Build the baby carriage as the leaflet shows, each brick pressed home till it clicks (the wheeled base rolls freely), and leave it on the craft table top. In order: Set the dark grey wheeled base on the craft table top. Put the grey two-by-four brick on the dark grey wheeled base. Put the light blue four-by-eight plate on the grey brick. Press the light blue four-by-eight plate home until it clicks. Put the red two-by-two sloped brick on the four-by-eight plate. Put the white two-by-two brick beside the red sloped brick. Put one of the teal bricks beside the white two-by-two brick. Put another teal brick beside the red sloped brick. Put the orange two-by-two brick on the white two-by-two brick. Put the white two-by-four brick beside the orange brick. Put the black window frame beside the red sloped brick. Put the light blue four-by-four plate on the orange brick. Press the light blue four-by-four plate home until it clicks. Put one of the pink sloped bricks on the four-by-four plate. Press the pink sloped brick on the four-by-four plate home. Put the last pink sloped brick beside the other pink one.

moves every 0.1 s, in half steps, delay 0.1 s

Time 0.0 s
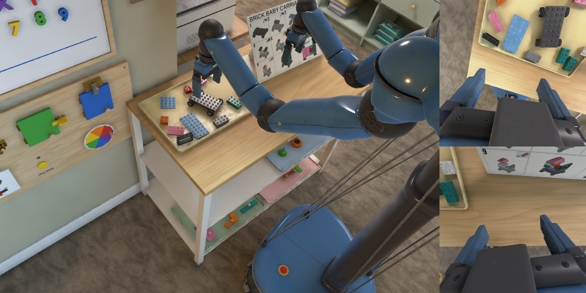C553 R596744559500600500565500576094e640707496 L507726486500600500565500576094e555692427

hold
B501500503
B502502511
B503503521
B505505531
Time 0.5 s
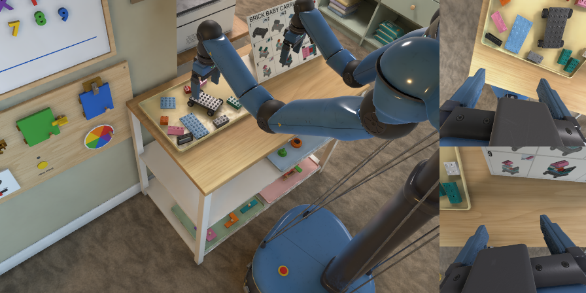C553 R594744558500600500564500577094e638707496 L506726485500600500564500577094e554692426

B507507541
B509508551
B510509558
B511510565
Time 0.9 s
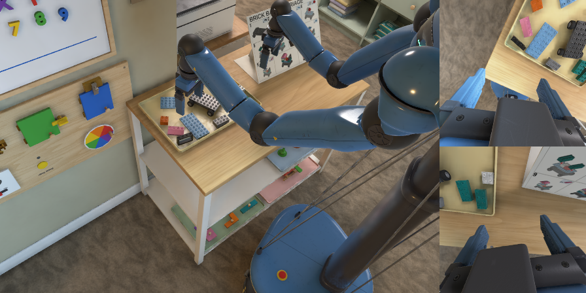C553 R567744549500600500552500586094e623707494 L491726463500600500552500586094e548692414

B512511570
B512512574
R500498498 B512512576
B513512578
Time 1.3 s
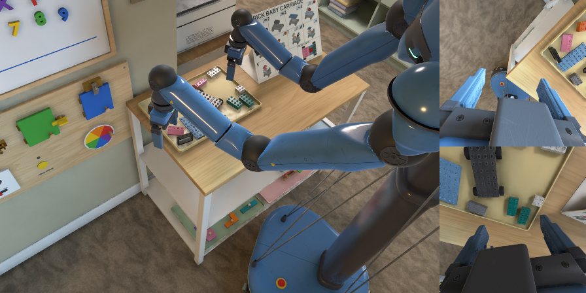C553 R530744527500600500532500595094e597707486 L474726427500600500532500595094e541692393

L502498498 B513512577
B512512575
B512512572
B511511567
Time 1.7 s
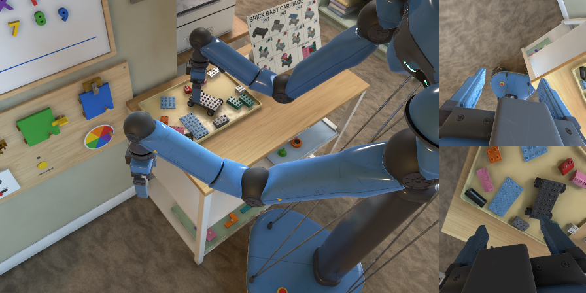C553 R496744496500600500509500600094e572707472 L466726385500600500509500600094e539692367

B510509560
B509508552
B508507544
B506505535
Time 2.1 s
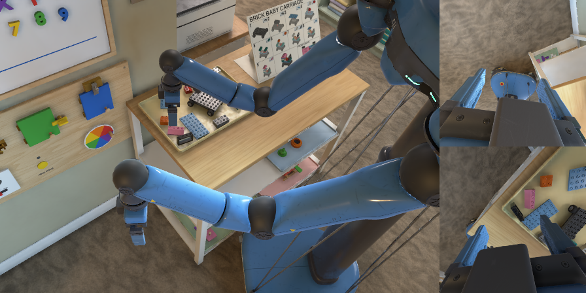C553 R477743467500600500491500600094e554707456 L467726353500600500491500600094e542692347

B504503525
B502502514
hold
hold
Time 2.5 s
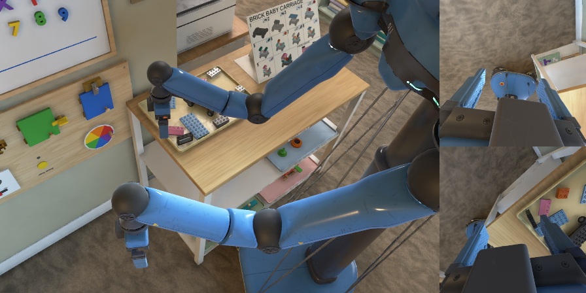C553 R471744456500600500485500599094e548707448 L468726341500600500485500599094e544692339

hold
hold
hold
hold
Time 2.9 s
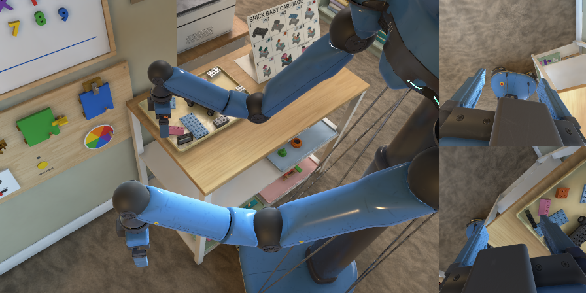C553 R471744457500600500485500599094e548707448 L468726342500600500485500599094e544692339

hold
hold
R517512531500508500500
R534528563500518500490
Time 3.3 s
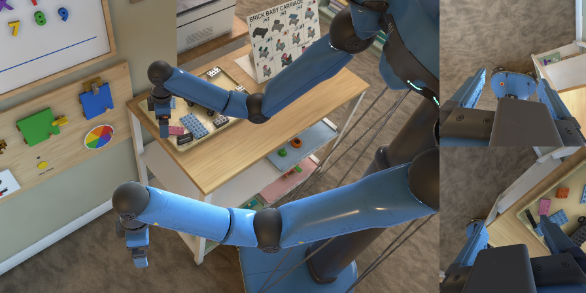C553 R472744457500600500485500599094e548707448 L468726342500600500485500599094e544692339

R548540584500524500500
R555544596500526500500
R557546601500528500500
R555546602500530500500
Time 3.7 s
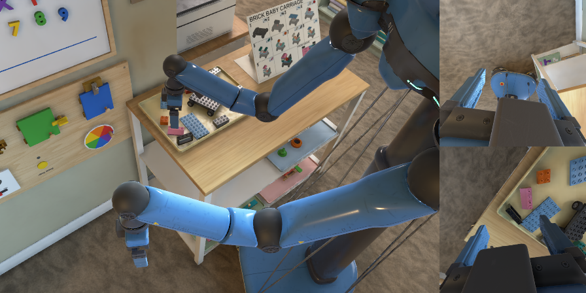C553 R482753477500600499504501600085e556711454 L468726342500600500485500599094e544692339

R557546601502530500500
R557546601502528500500
R555546602502528500500
R555546602502528500500
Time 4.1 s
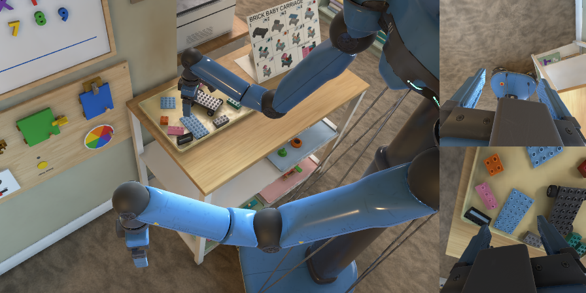C553 R494763499500600499526501596084e563713460 L468726342500600500485500599094e544692339

R553544596502528500500
R550540588500526500500
R540530571500520500500
R529522552502514500500
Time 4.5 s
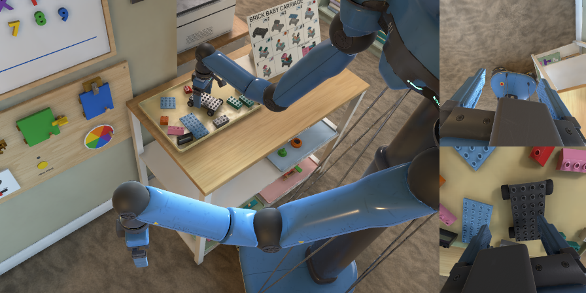C553 R506773520500600499546501589084e566712467 L468726342500600500485500599094e544692339

R515512529
R503502510502502500500
hold
R500498498
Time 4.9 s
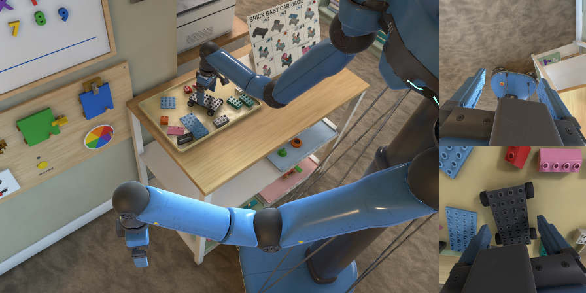C553 R508775525500600500550500587084e566711470 L468726342500600500485500599094e544692339

R500502498
R500518498
R500534500
R498532500
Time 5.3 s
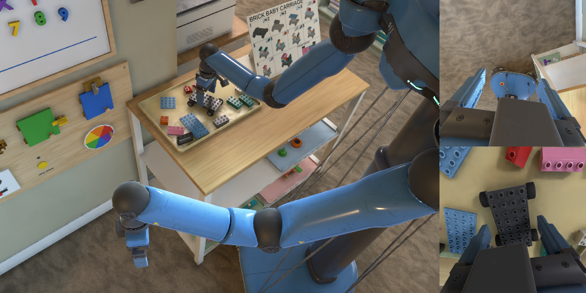C553 R508778525500600500550500587084e566711470 L468726342500600500485500599094e544692339

R498522500500500500460
R500512500500500500460
R502502500500500500460
R502498500500500500460
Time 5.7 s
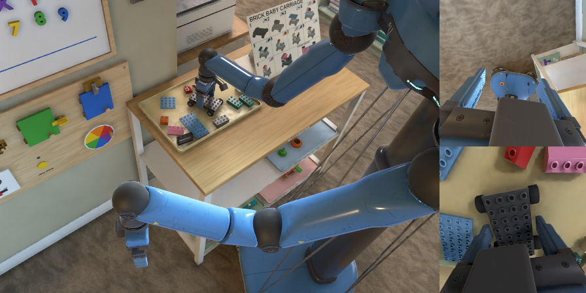C553 R508782525500600500550500587072e565711470 L468726342500600500485500599094e544692339

R502500498500500500460
R500500500500500500490
R500494500500500500490
R500468500500500500490
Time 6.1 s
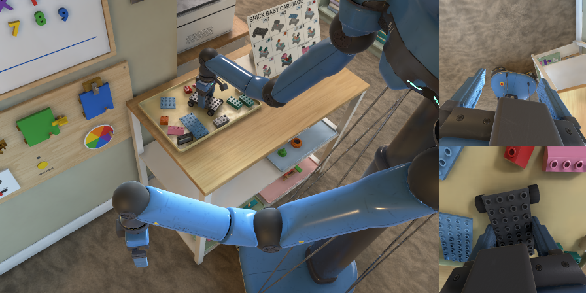C553 R508782525500600500550500587063e565711470 L468726342500600500485500599094e544692339

R503440494500496500500
R519438464500480500500
R534454433500462500500
R542474408500448500500
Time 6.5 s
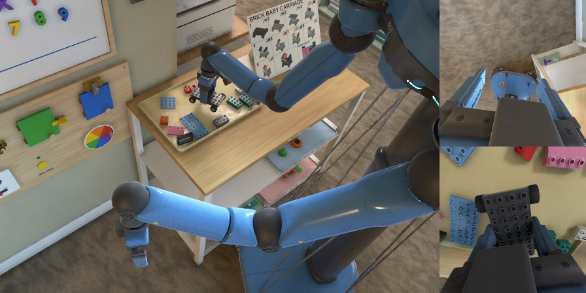C553 R511771520500600500540500592063e568713467 L468726342500600500485500599094e544692339

R541490394498440500500
R534500389498436498500
R526502387500436498500
R516506386500436500500
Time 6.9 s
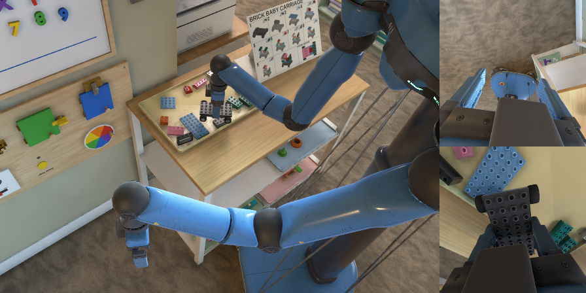C553 R518769500500600500502500600063e582719452 L468726342500600500485500599094e544692339

R508510385498436500500
R498520390498440500500
R493532398498444500500
R491546422498458500500
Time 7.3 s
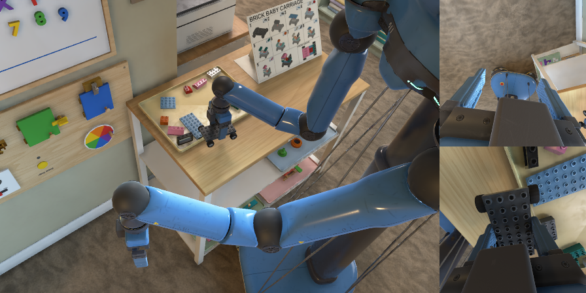C553 R520772473500600501451499587063e593720443 L468726342500600500485500599094e544692339

R492554451498474500500
R496548476498488500500
R499534494
R502518500
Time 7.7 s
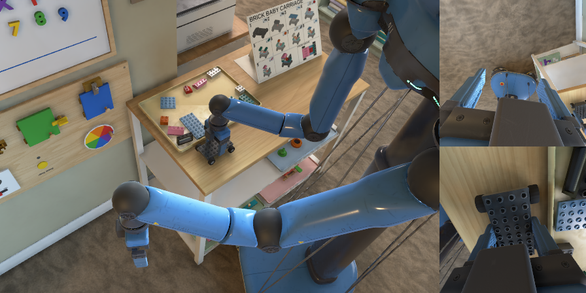C553 R519782463500600500437500578063e596720443 L468726342500600500485500599094e544692339

hold
hold
hold
R500502498500500500513
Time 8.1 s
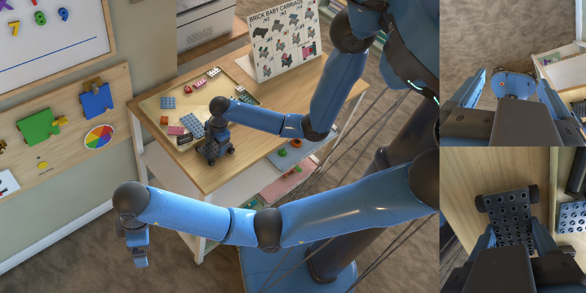C553 R519784464500600500437500578063e596720443 L468726342500600500485500599094e544692339

hold
hold
hold
R502494500
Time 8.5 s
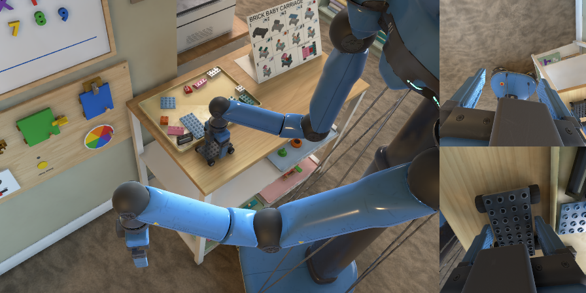C553 R519784463500600500437500578076e596720443 L468726342500600500485500599094e544692339

R502468504500504500500
R501442512500514500504
R505452534500542500500
R509476559500574500500
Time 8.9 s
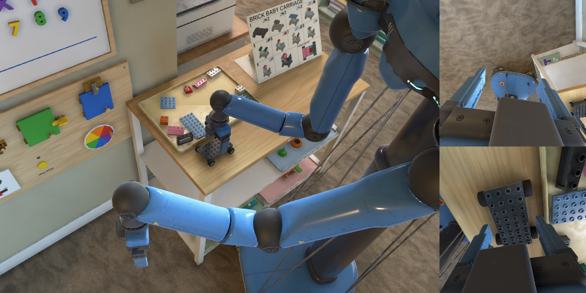C553 R519777464500600500441500581080e596720443 L468726342500600500485500599094e544692339

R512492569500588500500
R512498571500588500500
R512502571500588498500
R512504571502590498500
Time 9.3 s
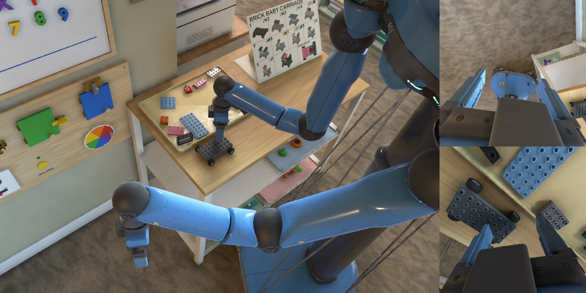C553 R522774481499600499507501600080e593720443 L468726342500600500485500599094e544692339

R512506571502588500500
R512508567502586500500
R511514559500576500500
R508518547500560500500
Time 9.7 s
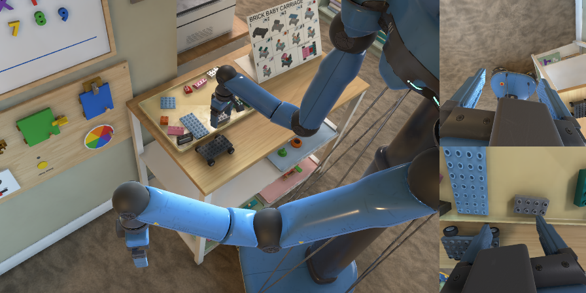C553 R524776496500600500567500574080e588719447 L468726342500600500485500599094e544692339

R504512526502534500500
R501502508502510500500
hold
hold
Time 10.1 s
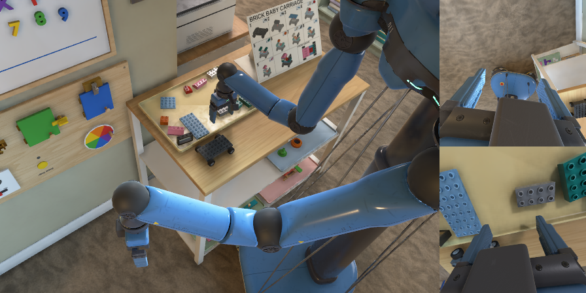C553 R525778501500600500582500558080e586719449 L468726342500600500485500599094e544692339

hold
R507500534500498500493
R514500567500496500500
R514500571500496500500
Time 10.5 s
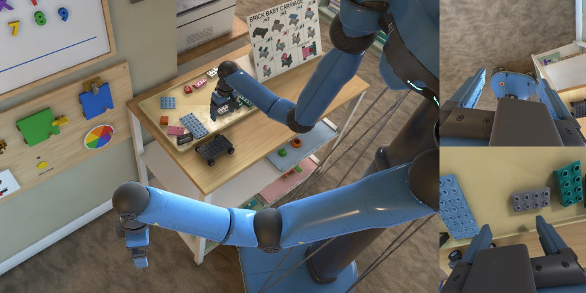C553 R525778503500600500581500559080e585719450 L468726342500600500485500599094e544692339

R511500559
R507498534
R503498510
hold
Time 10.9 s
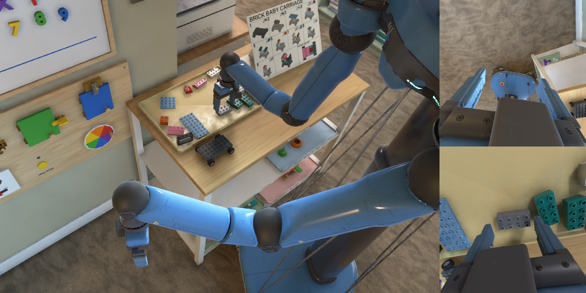C553 R528778516500600500580500560073e581718457 L468726342500600500485500599094e544692339

hold
R500500500500498500500
hold
hold
